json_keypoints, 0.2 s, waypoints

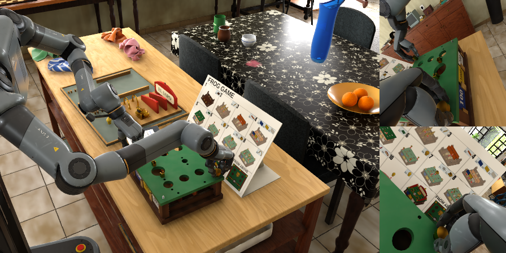R 682 -246 129, -2 0 -100, 92 39 -2, 16, tips 15 31 123, 25 65 125, 6 63 125, -13 41 59. L 427 -54 128, 1 1 -100, -67 74 0, 16, tips 18 -31 123, 25 -63 125, 6 -64 125, -13 -40 60. Base. Camera 326 -1125 983, 23 78 -58, 96 -29 -1
{"right": {"points": [684.1, -245.7, 248.9, 665.3, -253.0, 129.2, 698.8, -239.0, 128.6], "thumb": [15.5, 30.9, 123.2], "index": [25.1, 64.7, 124.8], "middle": [5.6, 62.7, 124.6], "ring": [-13.3, 40.6, 59.4]}, "left": {"points": [426.0, -54.7, 247.8, 414.6, -40.5, 127.8, 439.0, -67.6, 127.9], "thumb": [17.9, -30.6, 123.2], "index": [25.0, -63.1, 124.8], "middle": [5.6, -64.0, 124.6], "ring": [-13.3, -40.4, 59.8]}, "base": [0.0, 0.0, 0.000]}

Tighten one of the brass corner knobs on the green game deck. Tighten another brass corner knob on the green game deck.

{"right": {"points": [684.1, -246.3, 247.9, 672.2, -246.1, 128.1, 693.2, -246.0, 127.8], "thumb": [21.6, 63.9, 108.2], "index": [24.1, 47.4, 118.4], "middle": [5.6, 45.8, 116.6], "ring": [-13.3, 41.1, 57.7]}, "left": {"points": [425.3, -53.7, 247.8, 421.6, -43.9, 127.8, 429.4, -63.6, 127.8], "thumb": [19.9, -58.1, 111.7], "index": [24.0, -47.2, 118.3], "middle": [5.6, -50.1, 118.1], "ring": [-13.2, -41.4, 57.7]}}
